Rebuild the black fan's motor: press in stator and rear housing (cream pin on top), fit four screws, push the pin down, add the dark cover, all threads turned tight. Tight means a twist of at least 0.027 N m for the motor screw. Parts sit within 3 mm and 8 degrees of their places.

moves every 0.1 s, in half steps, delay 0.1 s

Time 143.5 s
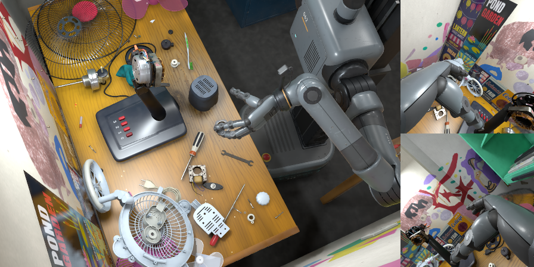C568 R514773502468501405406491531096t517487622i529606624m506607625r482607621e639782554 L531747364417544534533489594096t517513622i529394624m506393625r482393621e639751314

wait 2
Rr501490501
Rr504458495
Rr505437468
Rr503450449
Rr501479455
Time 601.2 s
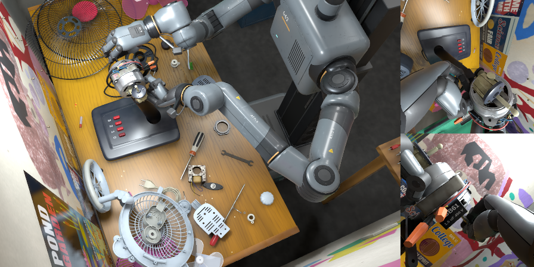C568 R448749406437577488435440455000t515544621i524549624m506549621r486543556e523794473 L470754389421488561520402508000t516464607i524447609m506456572r487460564e587743313

L500502500480502537500m500500497r500500497
L500502500480502537500t504484491m500500497r500500497
L498502499480502537500
L498500499477502538500m500500497r500499497
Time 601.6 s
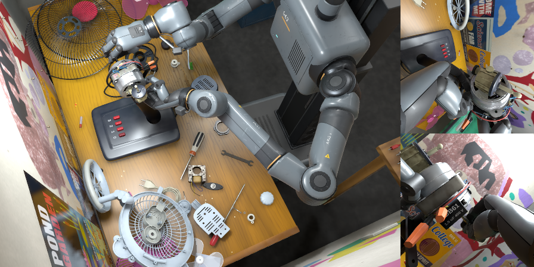C568 R448749406437577488435440454000t515544621i524549624m506549621r486543556e523794473 L470754389427477565545413521000t517464608i524447609m506456568r487460560e588754313

L498500499479502534500
L498500499488500523500m500500497
Lm500499498r500499499
L500496500499500502500
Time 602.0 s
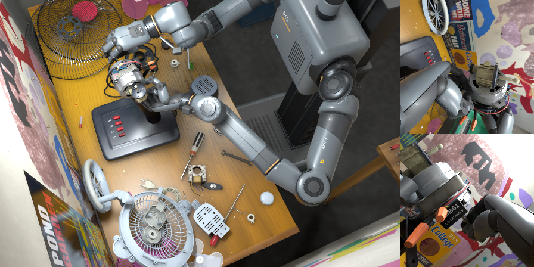C568 R448749406437577488435440454000t515544621i524549624m506549621r486543556e523794473 L470755389433471568562427529000t518464608i524448609m506456565r487459558e589763315

hold
hold
L500496500499500502500t501487493i499511493r500499499
Lt501495498i500504498r500499500
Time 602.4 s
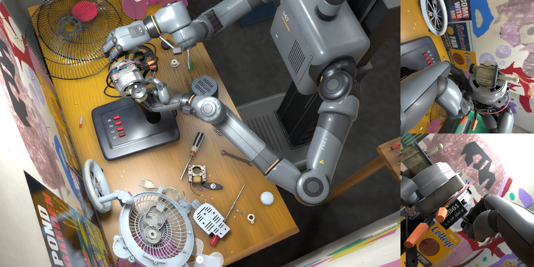C568 R448749406437577488435440455000t515544621i524549624m506549621r486543556e523794473 L470755389433471568562427529000t518464608i524448609m506455564r487458557e589763315

L501496498499500502500t500501500i500499500r500501500
L501496498503500499500t500502500r500501501
L503494499520494482500t500503500i500497500
L506494501539490463500t500503500i500497500
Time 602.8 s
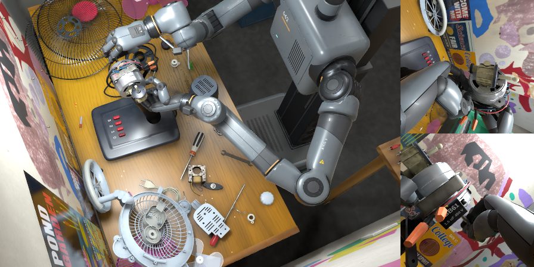C568 R448749406437577488435440454000t515544621i524549624m506549621r486543556e523794473 L470755389432470567561425528000t518465608i524447608m506455564r487458557e589762314

L507496504545486453500t500506500i501492501m500500502r500500501
L507498504542486453500t500503500i501492501m500501505r500501505
L505498503528490470500t499500500i500495500m500500506r500501505
Li500499500m500500506r500501506
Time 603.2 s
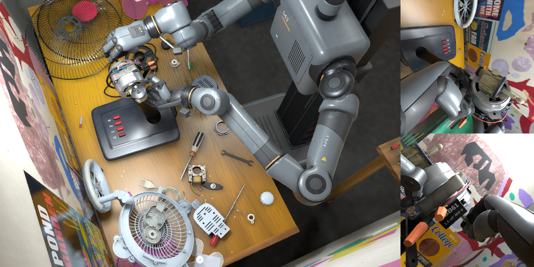C568 R448749406437577488435440455000t515544621i524549624m506549621r486543556e523794473 L471754389418476551531405506006t518470608i525439609m506456567r487459560e587753314

Lm500500506r500500505
hold
L503498499r500500502
L503498499500502496500t500497500i500504500m500500501
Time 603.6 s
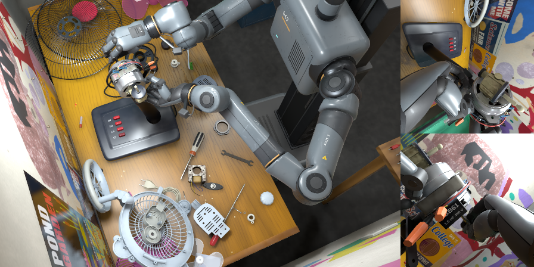C568 R448749406437577488435440454000t515544621i524549624m506549621r486543556e523794473 L471754389417477550529405504005t517468608i525439609m506456574r487459566e587753314

L500496500503510480500t500496500i499505500
L500494500502518471500t500496500i499505500
L500494500497516477500t500497500i499505500
L502496501496512488500t500497500i500505500
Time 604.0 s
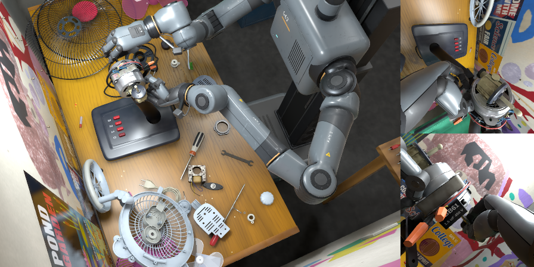C568 R448749406437577488435440455000t515544621i524549624m506549621r486543556e523794473 L470754389419488557516401502000t517464608i525444609m506456575r487460567e586741313

Lt500497500i500505499
Lt501498498i500503497
Lt502492495i500509493m500500497r500500497
L500500500498500503500t503486491i499514489
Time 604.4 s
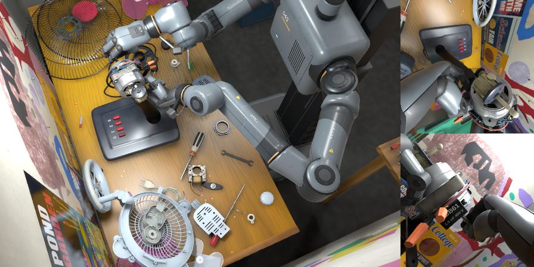C568 R448749406437577488435440454000t515544621i524549624m506549621r486543556e523794473 L470754389420492560513401503000t517464607i525447609m506456575r487460567e586740314

L500500500490502517500t503485492m500500497r500500497
L500502500482502529500t504484491i499516489m500500497r500500497
L501502498481502535500m500500497r500500497
L501502498480502537500m500500497r500500497
